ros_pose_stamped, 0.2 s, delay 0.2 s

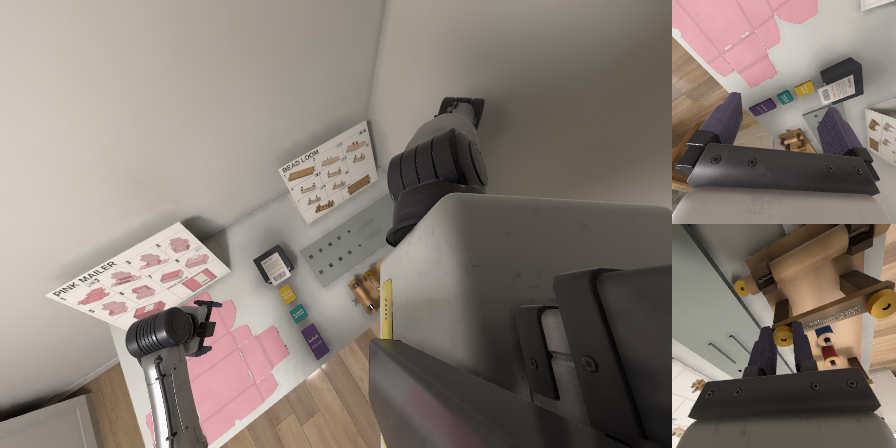R -117 -325 112, 0 1 -100, -44 90 0, 22. L 498 4 328, 0 0 -100, 0 -100 0, 94. Base. Head -86 69. Camera 164 -56 976, 3 -36 -93, -100 -7 0
right_pose: {position: {x: -0.1172, y: -0.3252, z: 0.1116}, orientation: {x: -0.223, y: 0.975, z: 0.002, w: 0.002}}
right_gripper: {position: 0.0222}
left_pose: {position: {x: 0.4976, y: 0.0044, z: 0.3284}, orientation: {x: 1.000, y: 0.000, z: 0.000, w: 0.000}}
left_gripper: {position: 0.0940}
base: {forward: 0.0000, left: 0.0000, turn_left: 0.000}
head: {pan: -1.502, tilt: 1.200}

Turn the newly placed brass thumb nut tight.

right_pose: {position: {x: -0.1172, y: -0.3251, z: 0.1116}, orientation: {x: -0.223, y: 0.975, z: -0.002, w: 0.001}}
right_gripper: {position: 0.0332}
left_pose: {position: {x: 0.4974, y: 0.0043, z: 0.3283}, orientation: {x: 1.000, y: 0.000, z: 0.000, w: 0.000}}
